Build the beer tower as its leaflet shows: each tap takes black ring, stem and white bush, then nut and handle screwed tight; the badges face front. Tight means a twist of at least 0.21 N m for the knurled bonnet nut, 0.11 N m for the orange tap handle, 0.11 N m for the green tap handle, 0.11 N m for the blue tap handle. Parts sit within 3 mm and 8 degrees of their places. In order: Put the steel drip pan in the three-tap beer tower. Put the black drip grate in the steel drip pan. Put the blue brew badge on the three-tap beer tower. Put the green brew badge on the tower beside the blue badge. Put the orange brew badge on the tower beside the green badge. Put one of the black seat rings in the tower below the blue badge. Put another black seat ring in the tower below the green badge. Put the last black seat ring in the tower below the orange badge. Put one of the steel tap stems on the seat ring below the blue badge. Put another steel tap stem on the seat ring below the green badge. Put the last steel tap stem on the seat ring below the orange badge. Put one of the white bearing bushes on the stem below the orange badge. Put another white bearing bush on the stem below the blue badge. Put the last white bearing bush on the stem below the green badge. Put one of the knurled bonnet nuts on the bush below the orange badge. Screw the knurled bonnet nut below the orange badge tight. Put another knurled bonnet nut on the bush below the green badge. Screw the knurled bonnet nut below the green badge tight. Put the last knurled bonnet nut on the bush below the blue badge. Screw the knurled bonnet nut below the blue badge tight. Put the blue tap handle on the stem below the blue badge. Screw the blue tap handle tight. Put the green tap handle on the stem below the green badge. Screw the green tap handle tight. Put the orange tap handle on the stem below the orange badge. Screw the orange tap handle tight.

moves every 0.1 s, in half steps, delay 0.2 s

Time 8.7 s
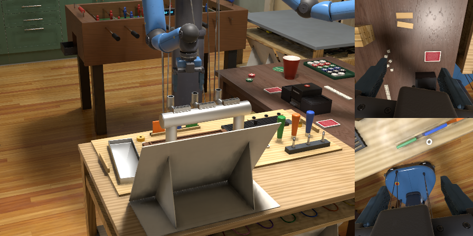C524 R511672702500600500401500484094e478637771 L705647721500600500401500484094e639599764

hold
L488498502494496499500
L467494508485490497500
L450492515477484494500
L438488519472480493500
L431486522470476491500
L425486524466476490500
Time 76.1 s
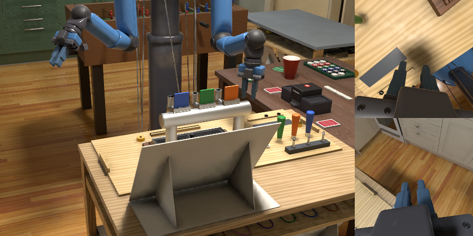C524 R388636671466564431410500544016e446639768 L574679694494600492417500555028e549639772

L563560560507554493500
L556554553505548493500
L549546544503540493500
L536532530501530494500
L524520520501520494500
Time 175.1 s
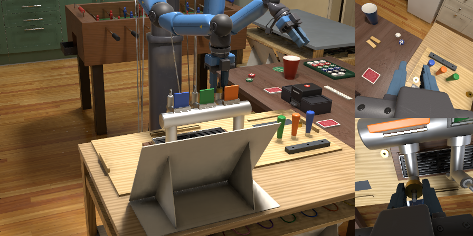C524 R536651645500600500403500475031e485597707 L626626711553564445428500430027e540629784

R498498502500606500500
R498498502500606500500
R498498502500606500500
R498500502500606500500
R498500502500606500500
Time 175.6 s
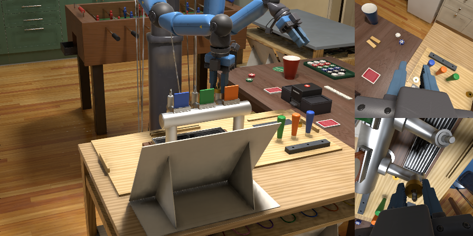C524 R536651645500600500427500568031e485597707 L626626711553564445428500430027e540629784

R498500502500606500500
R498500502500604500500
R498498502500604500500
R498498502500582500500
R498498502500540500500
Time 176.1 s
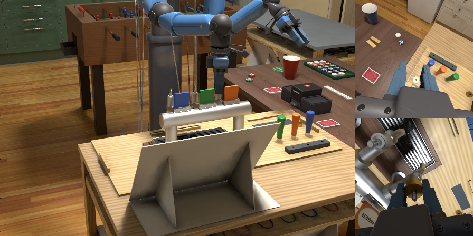C524 R536651645500600500518500598031e485597707 L626626711553564445428500430027e540629784

hold
hold
R498498502500498500510
R498498502500498500509
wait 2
R500498500
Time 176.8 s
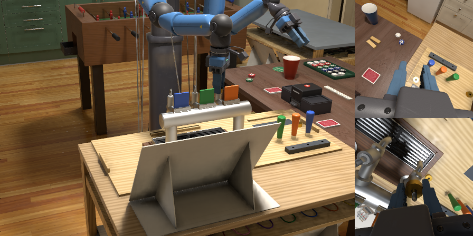C524 R536651645500600500535500594031e485597707 L626626711553564445428500430027e540629784

R500500500500500500500
R500500500500492500500
R500500500500456500500
R500500500500416500500
R500500500500398500500
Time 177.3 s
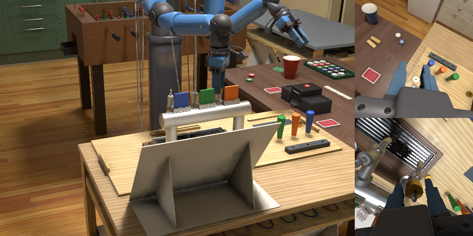C524 R536651646500600500529500596040e485597707 L626626711554564445428500430027e540629784

R500498500500394500500
R500498500500394500500
R500498500500394500500
R500500500500394500500
R500500500500396500500
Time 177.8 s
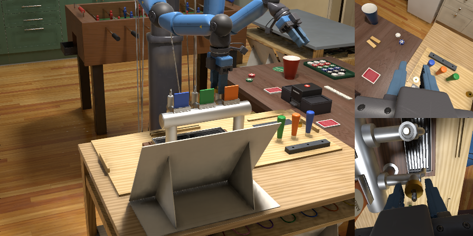C524 R536651645500600500437500578040e485597707 L626626711554564445428500430027e540629784

R500500502500396500500
R500500502500394500500
R500498500500394502500
R500498500500394502500
R500500500500396500500
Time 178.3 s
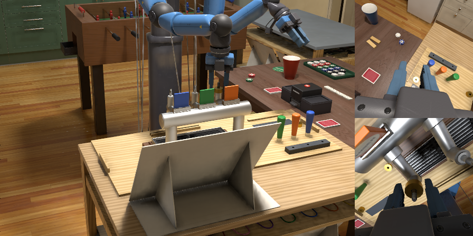C524 R536651646500600500401500488040e485597707 L626626711554564445428500430027e540629784

R498502500500396500500
R498500500500394500500
R500498500500394500500
R500498500500394500500
R500498500500394500500
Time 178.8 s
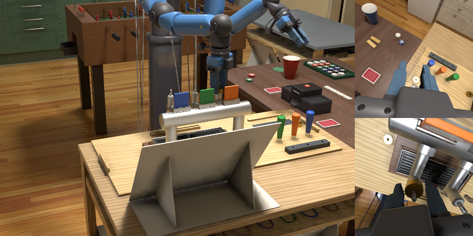C524 R536651645500600500466500406040e485597707 L626626711554564445428500430027e540629784

R500500502500396500500
R500500500500396500500
R500500500500394500500
R500498500500394500500
R500500502500396500500
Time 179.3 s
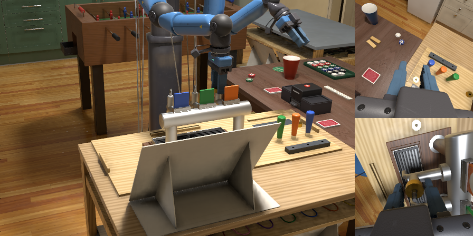C524 R536651645500600500553500415040e485596707 L626626711554564445428500430027e540629784

R500500500500396500500
R498500500500394500500
R498498500500402500500
R500500500500440500500
R500500500500478500500
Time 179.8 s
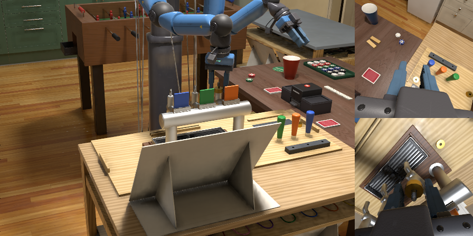C524 R536651645500600500600500499040e485596707 L626626711554564445428500430027e540629784

hold
hold
R500498502500502500460
hold
R500500500
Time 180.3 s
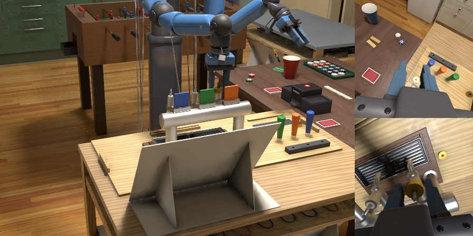C524 R536651645500600500599500517040e485596707 L626626711554564445428500430027e540629784

hold
hold
hold
R500500500500508500500
R500500500500544500500
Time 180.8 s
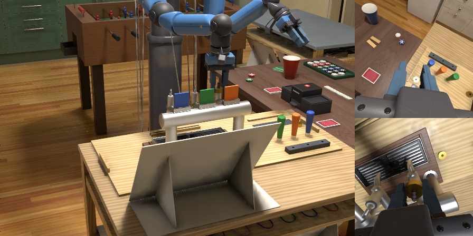C524 R536651646500600500599500516031e485596707 L626626711554564445428500430027e540629784

R500500500500584500500
R500500500500602500500
R498500500498606500500
R498500500498606500500
R498500500500606500500
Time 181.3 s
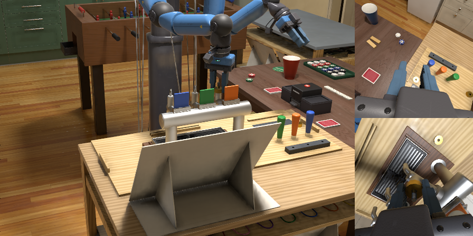C524 R536651646500600500584500446031e485597707 L626626711554564445429500430027e540629784

R498500500500606500500
R498500500500604500500
R498500500500604500500
R498500500500606500500
R498500500500606500500
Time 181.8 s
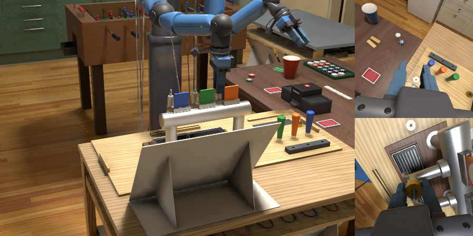C524 R537651645500600500500500400031e485596707 L626626711553564445428500430027e540629784

R498500502500606500500
R498500502500606500500
R498500502500606500500
R498500502500606500500
R498500502500606500500
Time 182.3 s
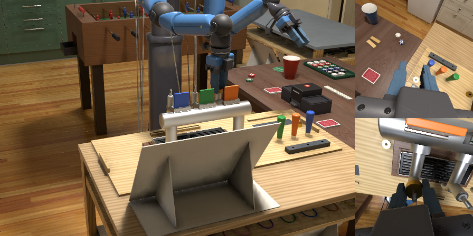C524 R536651645500600500415500447031e485596707 L626626710553564445428500430027e540629784

R498500502500606500500
R498500502500606500500
R498500502500606500500
R498500502500606500500
R500500502500604500500
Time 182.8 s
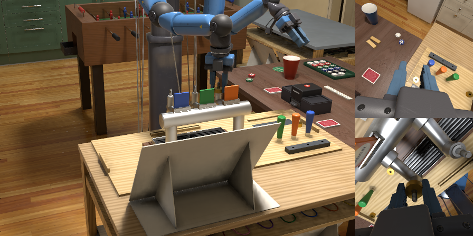C524 R536651645500600500410500544031e485596707 L626626711554564445428500430027e540629784

R500500502500604500500
R500500502500606500500
R500500502500606500500
R500500502500606500500
R500500502500598500500
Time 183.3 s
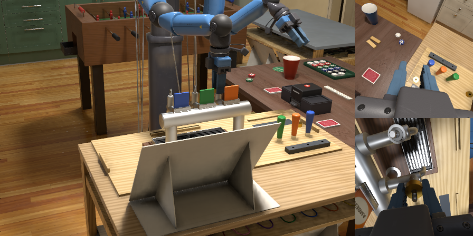C524 R536651645500600500489500599031e485597707 L626626711554564445428500430027e540629784

R500500502500562500500
hold
hold
hold
R500500500500500500510
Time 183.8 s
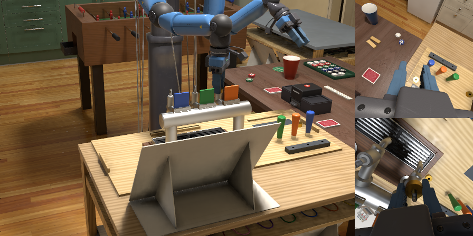C524 R536651645500600500536500593031e485597707 L626626711554564445428500430027e540629784

hold
hold
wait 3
R500498500500476500500
R500498500500434500500
R500500502500408500500
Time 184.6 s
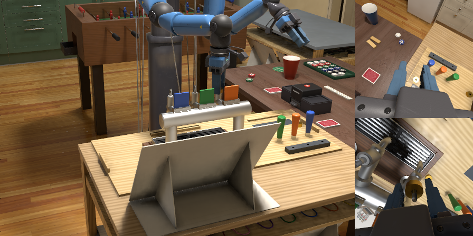C524 R536651645500600500534500594041e485597707 L626626711554564445428500430027e540629784

R500500502500400500500
R500500500500398500500
R500498500500396500500
R500498500500396500500
R500500500500398500500
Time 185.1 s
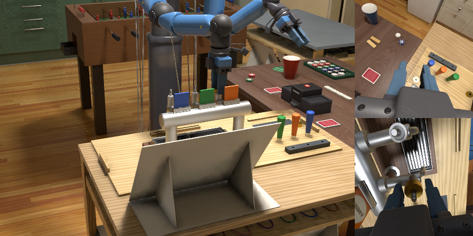C524 R536651646500600500448500585041e485597707 L626626711554564445428500430027e540629784

R500500500500398500500
R500500500500398500500
R500500500500398500500
R498498500500396500500
R498498500500396500500
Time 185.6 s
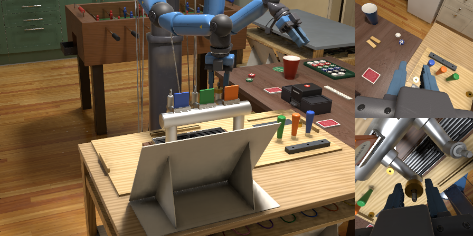C524 R536651646500600500400500504041e485597707 L626626711554564445428500430027e540629784

R500500500500398500500
R500500500500398500500
R500500500500398500500
R500500500500398500500
R500498500498396500500
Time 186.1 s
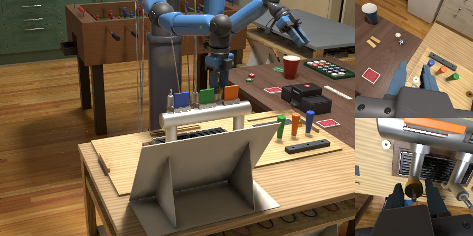C524 R536651645500600500441500419041e485597707 L626626711554564445428500430027e540629784

R500498502498396500500
R500500502500398502500
R500500500500398500500
R500500500500398500500
R498500500500398500500
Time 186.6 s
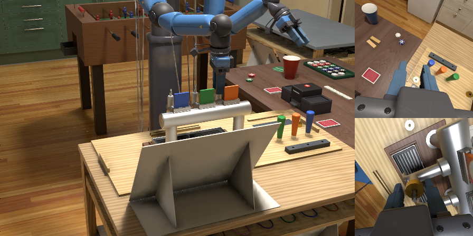C524 R536651645500600500534500406041e485597707 L626626711554564445428500430027e540629784

R500498500500396500500
R500500500500420500500
R500500502500462500500
hold
hold
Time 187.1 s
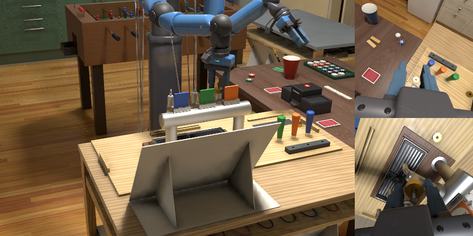C524 R536651645500600500593500463041e485596707 L626626711554564445428500430027e540629784

hold
R500498500500502500460
hold
hold
hold
hold
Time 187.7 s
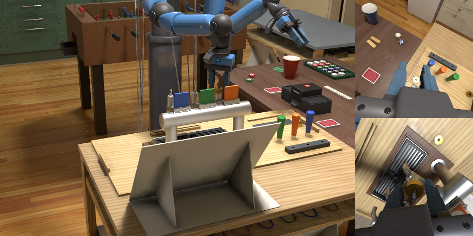C524 R536651646500600500593500464041e485597707 L626626711554564445428500430027e540629784

R498500500
R498500500500522500500
R498500500500564500500
R498500500500592500500
R498500500500600500500
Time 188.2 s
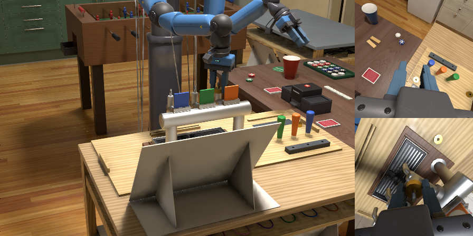C524 R536651646500600500588500452031e485597707 L626626711554564445429500430027e540629784

R498500500500600500500
R498500500500600500500
R498500500500600500500
R498500500500600500500
R498500500500602500500
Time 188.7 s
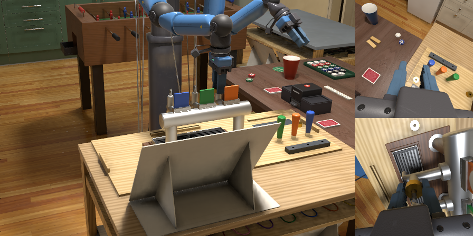C524 R537651645500600500512500401031e485597707 L626626711553564445428500430027e540629784

R498500500500602500500
R498500502500600500500
R498500502500600500500
R498500502500602500500
R498500502500600500500
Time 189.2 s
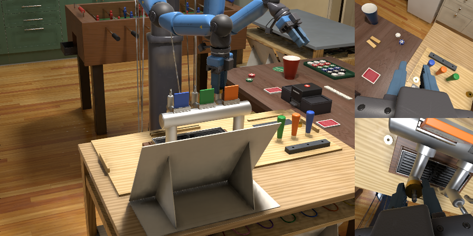C524 R536651645500600500425500434031e485597707 L626626711553564445428500430027e540629784

R498500502500600500500
R498500502500602500500
R498500502500600500500
R498500502500600500500
R498500502500602500500
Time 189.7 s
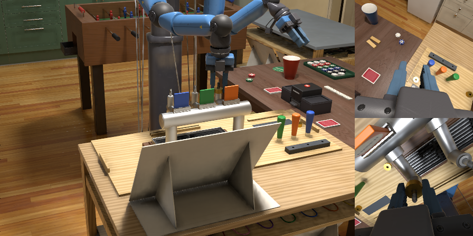C524 R536651645500600500403500524031e485597707 L626626711554564445428500430027e540629784

R500500502500602500500
R500500502500586500500
R500500502500560500500
R500500502500542500500
R500500502500538500500
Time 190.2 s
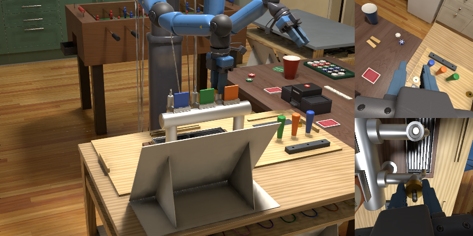C524 R536651645500600500455500589031e485596707 L626626711554564445428500430027e540629784

R500500502500540500500
R500500502500540500500
R500500500500530500500
R498500500500516500500
hold
